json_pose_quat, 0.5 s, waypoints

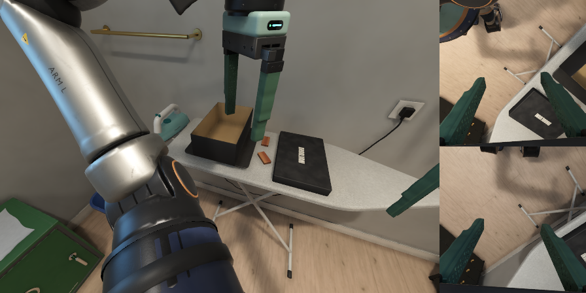R 346 36 1193, 0 0 -100, 0 100 0, 80. L 209 278 1261, 0 0 -100, 0 100 0, 77. Camera 75 77 1402, 32 69 -64, 91 -42 0
{"right": {"position": [0.346, 0.036, 1.193], "rotation": [0.000, 0.000, 1.000, 0.000], "gripper": 0.080}, "left": {"position": [0.209, 0.278, 1.261], "rotation": [0.000, 0.000, 1.000, 0.000], "gripper": 0.077}}

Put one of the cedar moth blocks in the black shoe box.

{"left": {"position": [0.311, 0.350, 1.167], "rotation": [0.036, -0.277, 0.960, 0.026], "gripper": 0.056}}
